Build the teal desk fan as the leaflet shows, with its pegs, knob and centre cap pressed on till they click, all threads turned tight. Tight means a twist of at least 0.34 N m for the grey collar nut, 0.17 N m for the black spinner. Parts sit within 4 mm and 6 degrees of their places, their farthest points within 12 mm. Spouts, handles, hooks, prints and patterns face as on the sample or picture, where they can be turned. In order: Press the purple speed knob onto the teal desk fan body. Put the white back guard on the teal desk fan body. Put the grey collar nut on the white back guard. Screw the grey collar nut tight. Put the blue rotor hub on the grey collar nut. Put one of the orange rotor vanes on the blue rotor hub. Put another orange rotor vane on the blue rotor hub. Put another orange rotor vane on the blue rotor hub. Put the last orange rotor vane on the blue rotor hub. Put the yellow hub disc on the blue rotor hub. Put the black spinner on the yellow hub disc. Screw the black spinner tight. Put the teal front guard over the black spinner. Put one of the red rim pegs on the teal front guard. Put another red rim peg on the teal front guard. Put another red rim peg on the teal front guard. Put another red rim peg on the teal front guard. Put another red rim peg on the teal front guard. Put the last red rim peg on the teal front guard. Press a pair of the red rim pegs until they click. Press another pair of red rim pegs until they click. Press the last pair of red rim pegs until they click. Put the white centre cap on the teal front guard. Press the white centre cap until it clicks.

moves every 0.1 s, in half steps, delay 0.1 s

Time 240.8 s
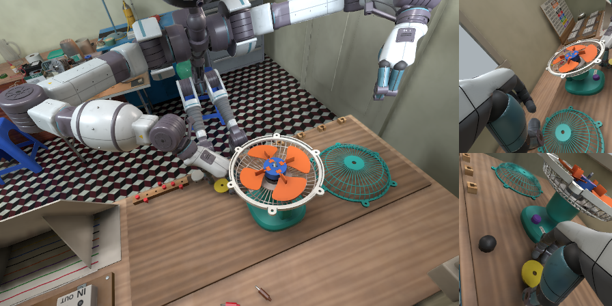C546 R472653360500600501590500457060t522518653i533599655m509599654e337582393 L586596380492598484542517589004t524459633i526424636m509446592e619574518

Ri500495500m500495500
Rt500504500i500495500m500495500
Rt500504500i500495500m500495500
Ri500495500m500495500
Rt500501500i500499500m501500500
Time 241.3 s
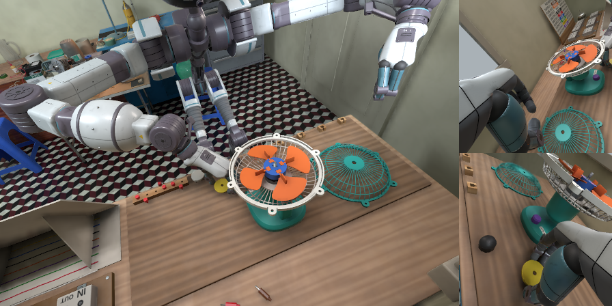C546 R472653360500600501590500457050t522521653i533592655m509592655e337582393 L586596380492598484542517589004t524459633i526424636m509446592e619574518

Rt500506499i500499499m500499499
Rt500511498i500497499m500497498
R500496500t501512498i499495499m499495498
R500490500t501511499i499494500m500493499
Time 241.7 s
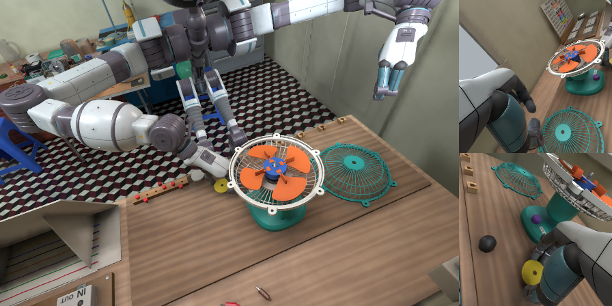C546 R472653360500600501590500457049t521523653i534592654m509593654e337582393 L586596380492598484542517589004t524459633i526424636m509446592e619574518

R500482500e500486502
R500476500i500494499
R500472500t501511498 L500500500
R500474500
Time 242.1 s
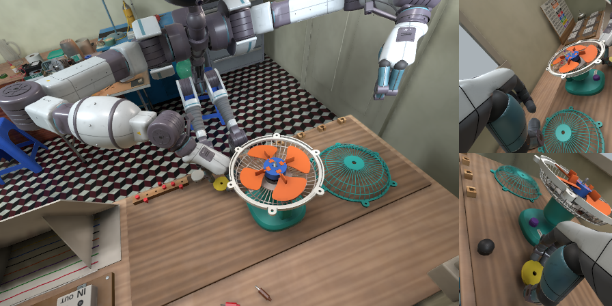C546 R472649360501600501590500457048t522522653i534591655m509591654e337580393 L586596380493598484542517589004t524459633i526424636m509446592e619573518

R500476500
hold
hold
hold
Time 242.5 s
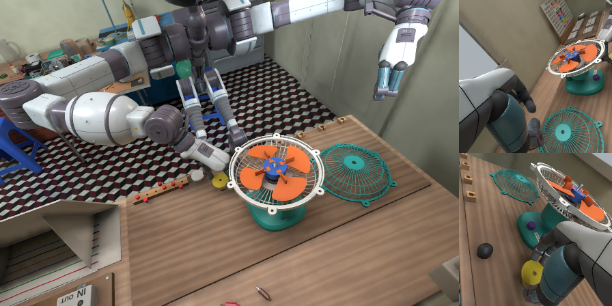C546 R472646360500600501590500457048t522522653i534591654m509591654e337579393 L586597380492598484542517589004t524459633i526424636m509446592e619574518

hold
R485492504
R470480513
R456454519
R451430521e456480537
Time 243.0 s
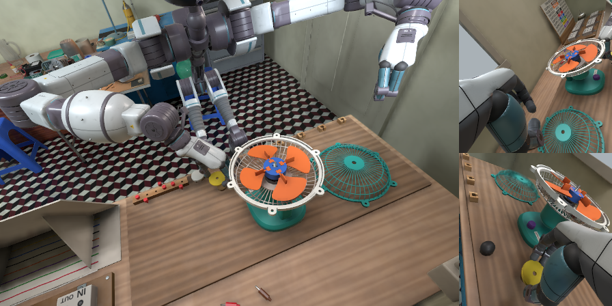C546 R468643362501600501590500457048t522522653i534591654m509591654e334579395 L586597380492598484542517589004t524459633i526424636m509446592e619574518

R466408514e471466529
R487394505e490462515
R502386500e506458505
R504384498500498502500e512456501
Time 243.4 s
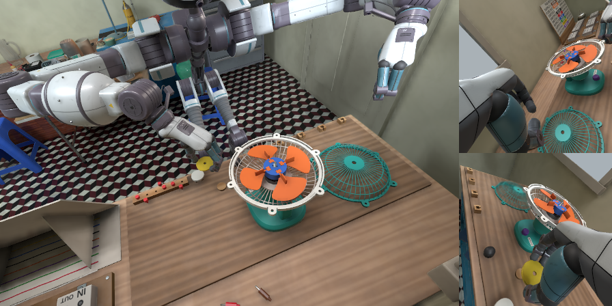C546 R462625364501600501590500457048t522522653i534591654m509591654e327574401 L586596380492598484542517589004t524459633i526424636m509446592e619575518

R506386497e516458498
R515392494e530468487
R542410483e550478469
R572438470500498502500
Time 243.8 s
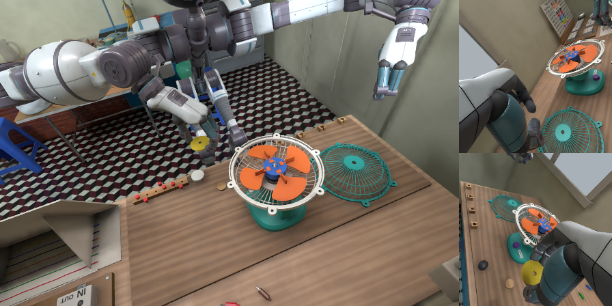C546 R464602364500600501591500458048t522522653i534591654m509591654e330566400 L586596380493598484542517589004t524459633i526424636m509446592e619574518

R595470460
R606492455
R606506455e604480453
R606506455e603480459
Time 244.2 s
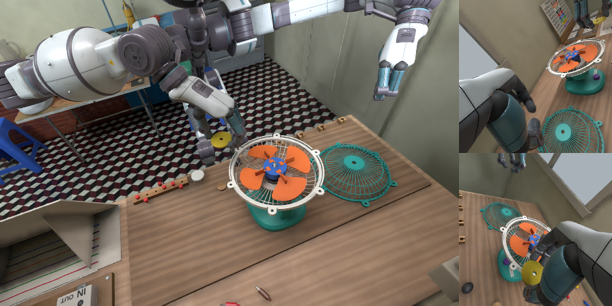C546 R483596356499600501591501459048t522522653i534591654m509591654e348562391 L586597380493599484542517589004t524459633i526424636m509446592e619574518

R604506455498500500500
R604508455
R597516458
R587522463e583502479
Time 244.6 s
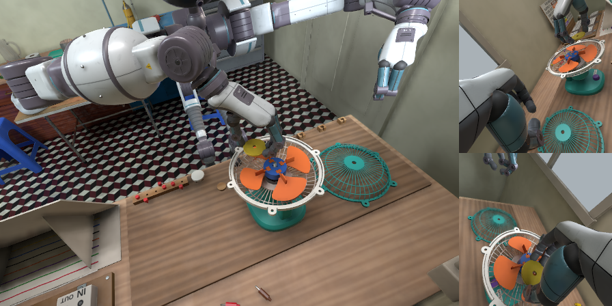C546 R503598347499600502591502459048t522522653i534591654m509591654e368559383 L586597380493599484542517589004t524459633i526424636m509446592e619574518

R553532478e548508487
R521536490e517510494
R500528498t502512499
hold
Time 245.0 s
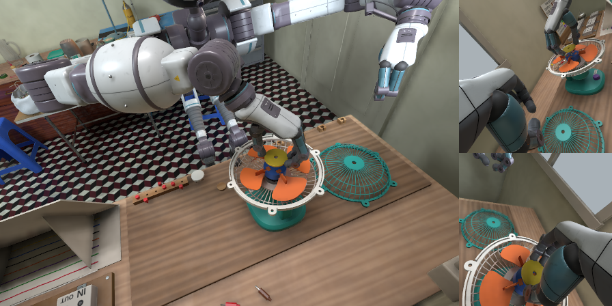C546 R513604343499600501591502459048t522522653i534591654m509591654e380560380 L586597380492598484542517589004t524459633i526424636m509446592e619574518

hold
hold
R500506496502500498500
R499512494507498495500
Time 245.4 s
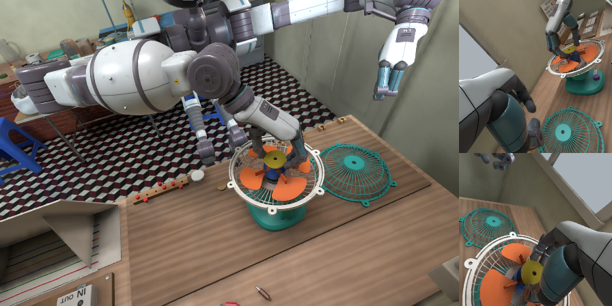C546 R513604343499600501591501459048t523523653i534591654m509591654e380561379 L586597380492598484542517589004t524459633i526424636m509446592e619574518

R499514494
R498514498
R500512502
R500516502
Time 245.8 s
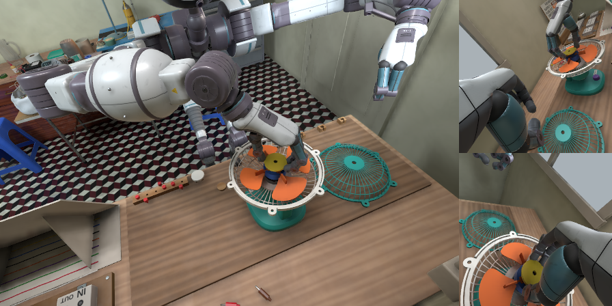C546 R513606342502600504592500460048t523523653i534591654m509591654e379564379 L586596380493598484542517589004t524459633i526424636m509446592e619574518

R500516500
hold
hold
hold
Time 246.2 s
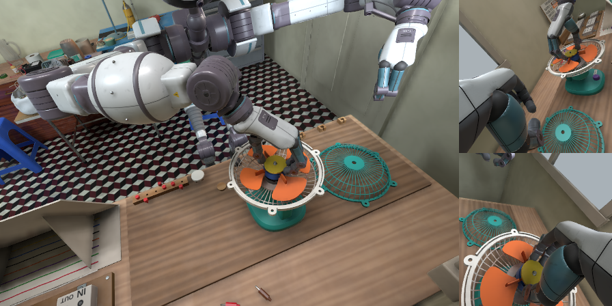C546 R513609342501600504592500460048t523522653i534591654m509591654e379565379 L586597380492598484542517589004t524459633i526424636m509446592e619574518

hold
hold
R500504500
R500508500t500512498
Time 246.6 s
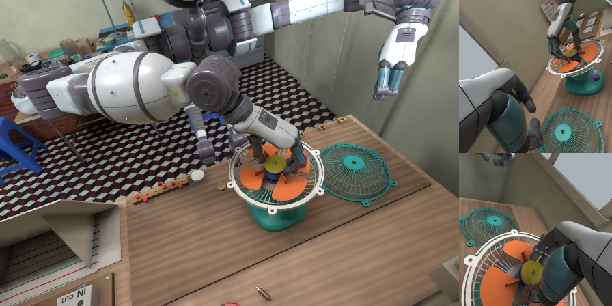C546 R513609342501600504592500460048t523522653i534591654m509591654e379565379 L586597380493598484542517589004t524459633i526424636m509446592e619574518

R500512500
R500512500
hold
hold
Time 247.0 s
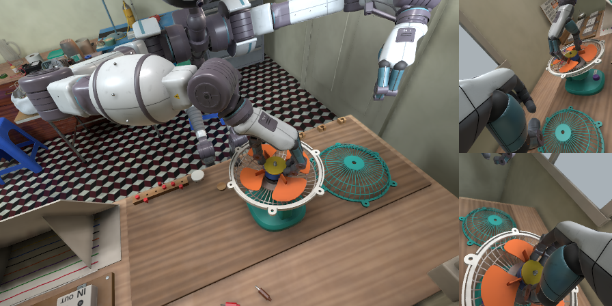C546 R513610342502600503592500460048t523523653i534591654m509591654e378566379 L586596380493598484542517589004t524459633i526424636m509446592e619574518

hold
R500504498t500509499i499496500m500496499
R500502498t500503500i500499500m500499500
Rt500499500i500501500m500501500
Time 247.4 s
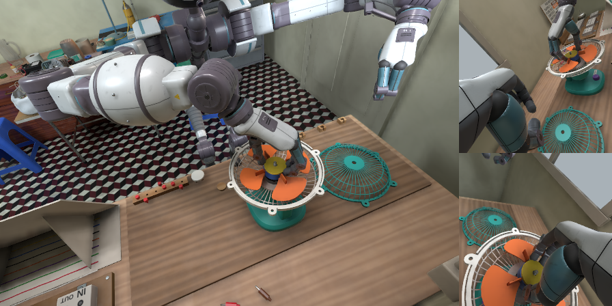C546 R513610342501600503592500460048t523522653i534591654m509591654e378566378 L586596380493598484542517589004t524459633i526424636m509446592e619574518

R500500500
R500492500t500499500i500501500m500501500
R500480500i500501500m500501500
R500462500t500497500i500503500m500503500e502482504
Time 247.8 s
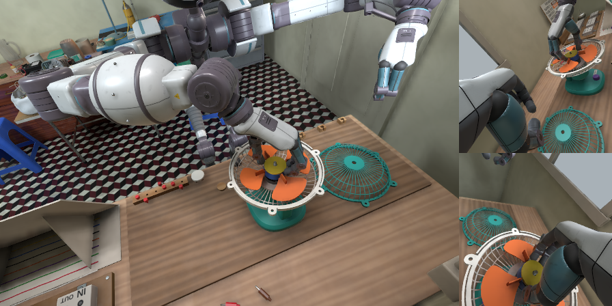C546 R513609342501600504592500460051t523520653i534592654m509593654e378566379 L586597380492598484542517589004t524459633i526424636m509446592e619574518

R500448500t500494500i500507500m500507500e501476506
R500448500t499495500e503474506
R502460500e504482504
R502478500e502492502
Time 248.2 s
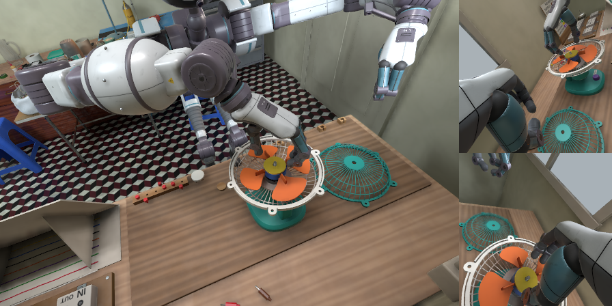C546 R513600342502600503592500460063t522516653i534599654m509599654e379562379 L586597380493598484542517589004t524459633i526424636m509446592e619574518

Rt499500500i500501500e502498500
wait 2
R500500500
Lt500501502i499499503
Lt500509510i497488512
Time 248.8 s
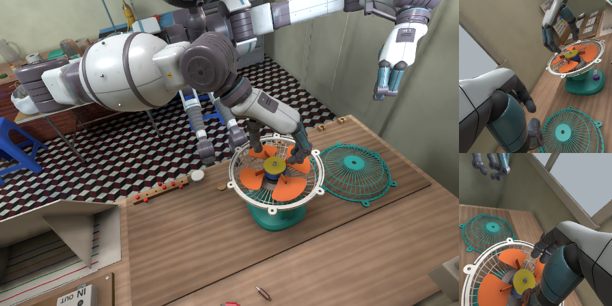C546 R513598342502600504592500460064t521515653i534600654m509600654e380561380 L586597380492598484542517589004t524459633i526424636m509446592e619574518

Lt500526519i495468519
Lt501545518i496455514
Lt500541510i499461505
Lt498530500
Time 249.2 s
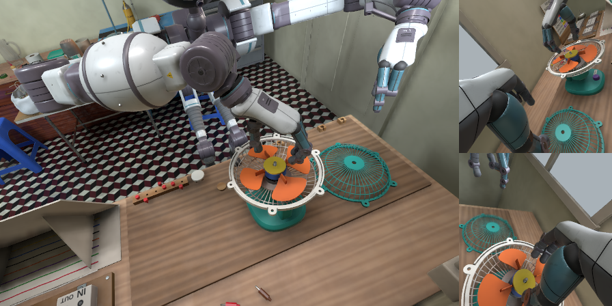C546 R513598342502600504592500460064t521515653i534600654m509600654e380561380 L586597380492598484542517589057t524493654i521385655m509446592e619574518

Lt497514497i500492498
Li500498499
hold
R498500504t500502500i500498500m500498500 L498502500t500493502i500503501
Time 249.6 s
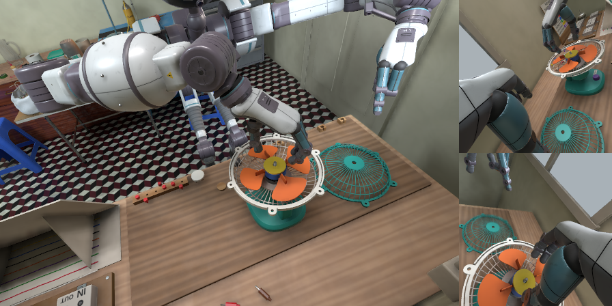C546 R513598342502600504592500460064t521515653i534600654m509600654e380561380 L586597380492598484542517589084t522513652i522371653m509446592e619574518

R488500517t500506500i500494500m500494500 L489510495504496504500t500489502i500506502
R476500536t500509500i500491500m500491500 L475522487509490511500t500486502i500510502
R459500560500502500500t500505500i500495500m500495500e446488516 L456540477514480520500t500487500i500511501
R445500578t500504500i500495500m500495500e431484523 L441554469517474526500t500490500i500511500
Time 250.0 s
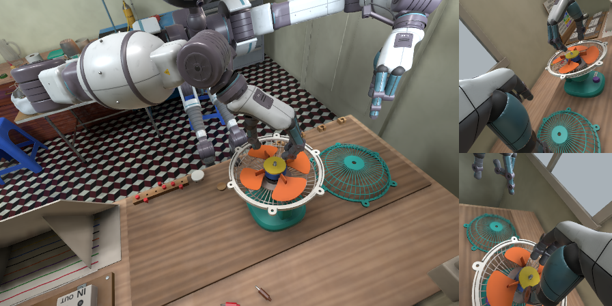C546 R510598347502600503592500460051t521522654i534593654m509593654e377561380 L583599378488599488537516592068t522501654i522380655m509446592e619574517

R437498594t500504500e425488526 L431562466519470530500t500491499i500510499
R435500597500500500500e422494528 L430564464521470532500t500491500i500510500
R435500597i499499500e426494530 L431564466518470534500t500490500i500510500
R435500595t500506499i499496500m500496499e430496531 L441560469517472530500t500489500i500511500
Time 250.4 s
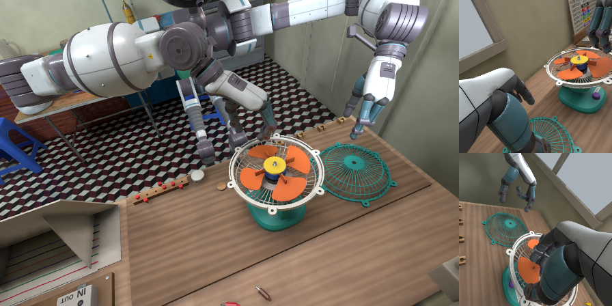C546 R498598365502600502591499459044t521526654i534590654m509590654e362558385 L569611372469595497515508599050t522490653i522393655m509446592e618575509

R437502598502500502500t500501500i500499500m500499500e432498531 L456544479510478523500t500490500i500511500
R439510594e438502529 L468530484506486517500t500491500i500511500
R447534583500502502500e447512524 L475524489505490513500t500491500i501511500
R459562562i500501500m500501500e458524515 L473524487504488515500t500491500i501510500
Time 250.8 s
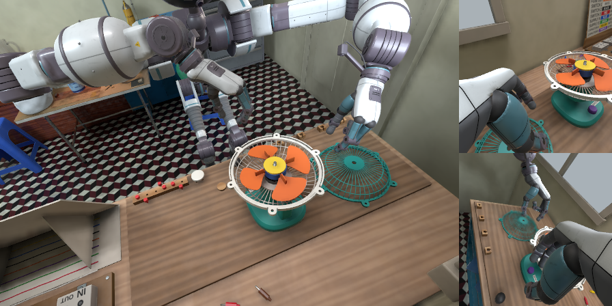C546 R487599382502600502591499459040t521528653i534588654m509588654e348558391 L560619368456590499501502600033t522479653i522405655m509446592e617577504

R481592530e482536500 L460540479506482521500t500492500i500505500
R500608500e499544488 L447556474509476529500t500497500i500503500
R512614481e510546481 L435568469508472535500t500501500e495516471
R515614475500502500500e514550479 L431570468508468537500t500497499i501507499m500500499
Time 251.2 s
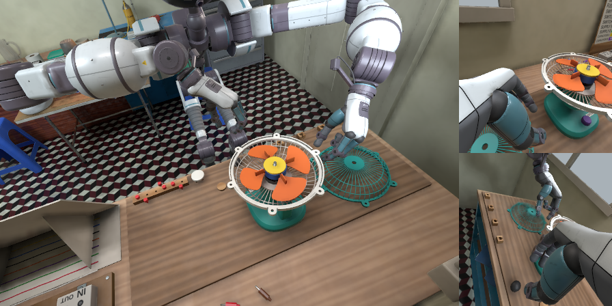C546 R482618389501600502591500458041t521527654i534589654m509589654e343564392 L550628363442581497487495599020t521470653i522414655m509446592e617579500

R512606479e516546482 L431568470506468537500t500499500i500501500m499500501
R510598485e514544483 L434562475506472535500t500495499i500504499m499500500
R507576491 L450548480503478528500t500500501i500497500m500500501
R504552496 L467532486502484518500t500501500
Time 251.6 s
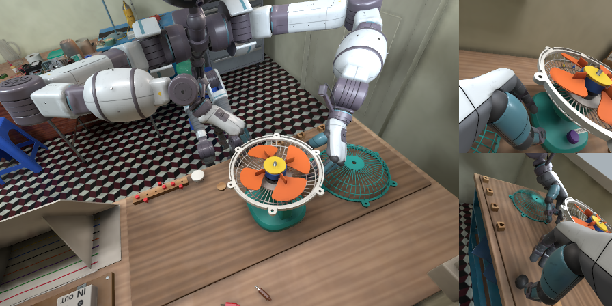C546 R485639385500600502590500457041t521527654i534589655m509589654e346573389 L536640357425565487470485594016t522468653i523417654m508446592e615582494

R500526500 L485516494501492508500
Lt500501500
R498500500
hold
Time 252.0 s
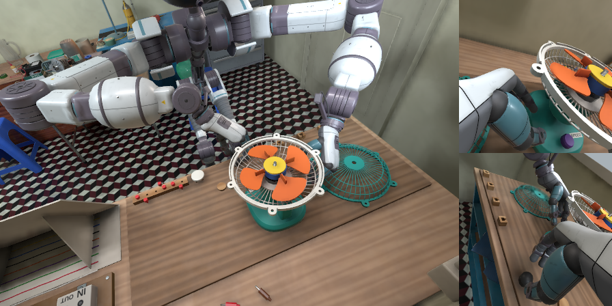C546 R485644385501600501590500457041t521527654i534589655m509589654e347577388 L533643356423561483466482592019t521470653i523415654m509446593e614583491

hold
R502508498
R502520498
R502532498500502502500
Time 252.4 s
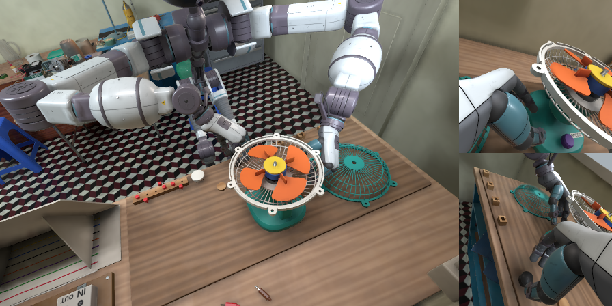C546 R485645385501600501590500457041t521527654i534589655m509589654e347577388 L533643356423561483466483592019t521470653i523415654m509446593e614583491

R500534498
R500532500e502512496
R500530500e500508498
R500520500
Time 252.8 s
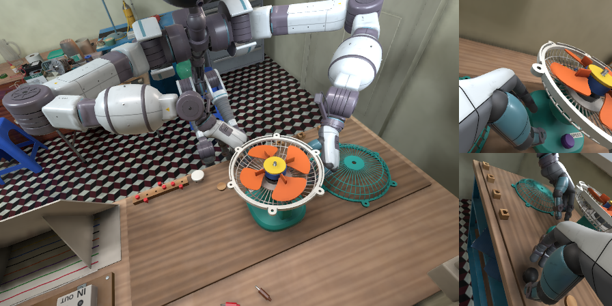C546 R485651385500600501590501456041t521527654i534589655m509589654e348580387 L533643356423561483466482592019t521470653i523415654m509446593e614583491

R500510500
hold
hold
hold
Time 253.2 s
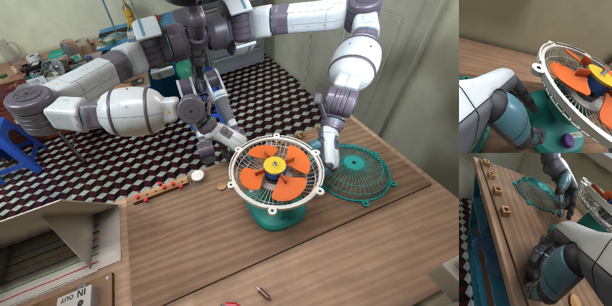C546 R485654385500600501590501456041t521527654i534589655m509589654e348581387 L533643356423561483466483592019t521470653i523415654m509446593e614583491

hold
Rt500501500
Rt500505500i500496500m500496500
Rt500506500i500495500m500495500
Rt500506500
Rt500505500i500495500m500495500
Rt500505500i500495500m500495500
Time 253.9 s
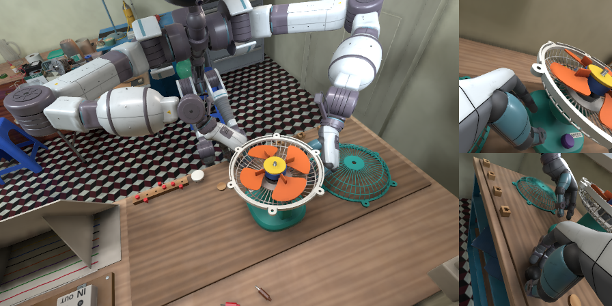C546 R485653385500600501590501456032t521532654i534585655m509585654e348581387 L533643356423561483466483592019t521470653i523415654m509446593e614583491

Rt500504500i500495500m500495500
Rt500505500i500495500m500495500
Rt500503499i500499500m500499500
Rt500508498i499498499m500498499
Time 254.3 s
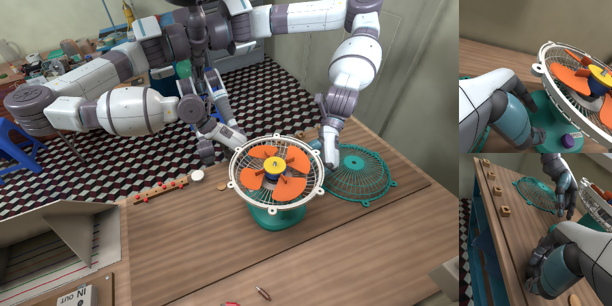C546 R485653385500600501590501456024t521536654i534580655m509580655e348581387 L533643356423561483466483592019t521470653i523415654m509446593e614583491

R500500500t501512496i499496498m499496498
R500496500t501512496i499495498
R500488500t501512497i499494499m499494498
R500480500m500494498
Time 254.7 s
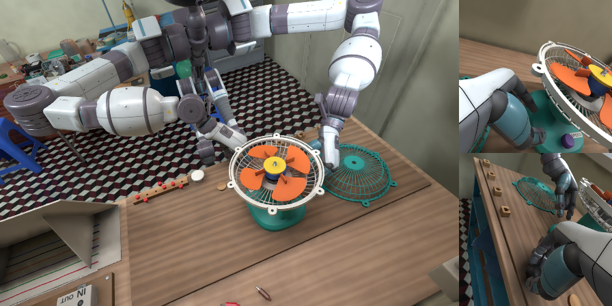C546 R485653385500600501590501456022t522538653i534580654m509580654e348581387 L533643356423561483466483592019t521470653i523415654m509446593e614583491

R500474500
R500472500
R500472500
R500478500
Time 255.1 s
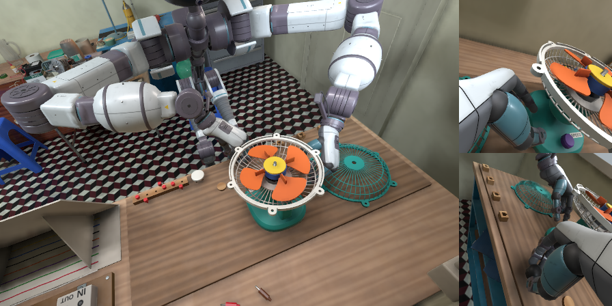C546 R485648385500600501590500456022t521538653i533580655m509580654e348579387 L533643356423561483466483592019t521470653i523415654m509446593e614583491

hold
hold
hold
R502482498500494500500
R502460496500486500500e495476506 Le500500500
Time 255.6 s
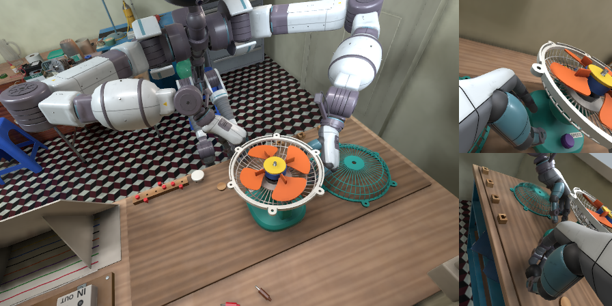C546 R485646385500600501590501456022t521538653i533580655m509580654e347578387 L533643356423561483466483592019t521470653i523415654m509446593e614583491

R503428494500476500500e493462509 Le500502500
R503406494500468500500e491458511
R505388492500462498500e497460510
R505384490500460500500
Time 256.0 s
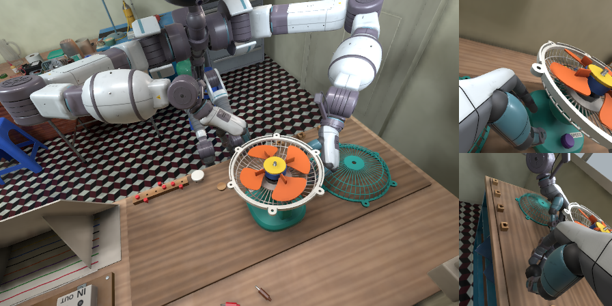C546 R485633384500600501595500470022t521538653i533580655m509580654e346572389 L533643356423561483466482592019t521470653i523415654m509446593e614583491

R505382490502460500500
R507388491502460500500
R517394476502458500500e542480485
R529408457502454500500e561486475
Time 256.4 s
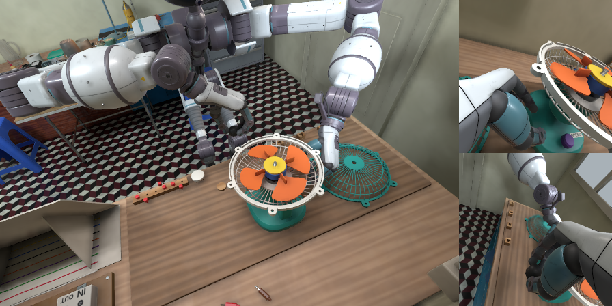C546 R486610382501600501600499497022t521538653i533580655m509580654e348567389 L533643356423561483466483592019t521470653i523415654m509446593e614583491

R546436433502454500500e589496463
R558470414502456502500e603514457
R565492403500458502500e615516458
R565500403500460500500e621518463
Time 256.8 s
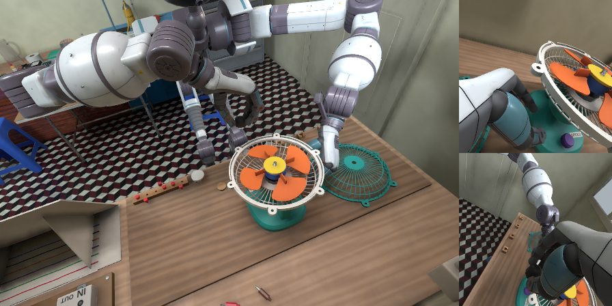C546 R494596370501600502596499528022t521538653i533580655m509580654e363566383 L533643356423561483466483592019t521470653i523415654m509446593e614583491

R563504404500462500500e626516470
R563502406498462500500e631512478
R555508418498466502500e629510484
R545516435498474502500e606510492
